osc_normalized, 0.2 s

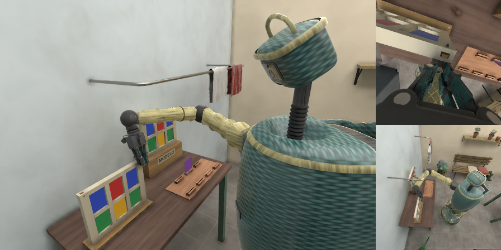R 598 -382 285, -21 13 -97, -56 -83 1, 14. Base. Camera 356 521 801, 0 -94 -34, -100 1 -3

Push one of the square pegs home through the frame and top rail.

[-0.005, 0.003, 0.005, 0.000, 0.000, 0.000, 1.00, 0.000, 0.000, 0.000]
